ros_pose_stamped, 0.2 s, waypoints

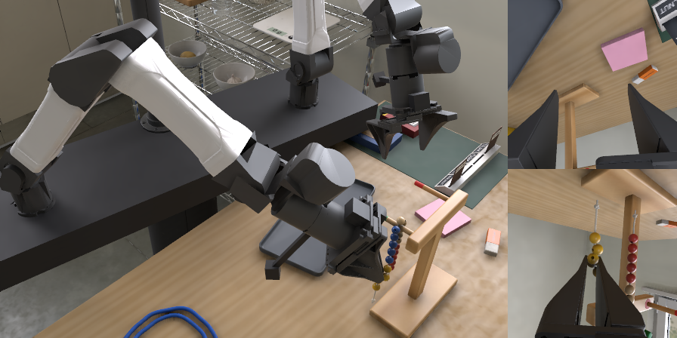R 527 73 126, 58 63 -51, -73 68 0, 11. L 341 317 135, 45 -9 -89, 32 95 7, 75. Camera 844 -349 749, -64 42 -64, 55 83 0
right_pose: {position: {x: 0.5273, y: 0.0729, z: 0.1263}, orientation: {x: -0.347, y: 0.798, z: 0.199, w: 0.451}}
right_gripper: {position: 0.0105}
left_pose: {position: {x: 0.3413, y: 0.3173, z: 0.1350}, orientation: {x: 0.165, y: 0.958, z: -0.005, w: 0.235}}
left_gripper: {position: 0.0750}

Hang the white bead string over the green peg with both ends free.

right_pose: {position: {x: 0.5272, y: 0.0727, z: 0.1262}, orientation: {x: -0.347, y: 0.798, z: 0.198, w: 0.450}}
right_gripper: {position: 0.0256}
left_pose: {position: {x: 0.3413, y: 0.3172, z: 0.1351}, orientation: {x: 0.165, y: 0.958, z: -0.005, w: 0.235}}
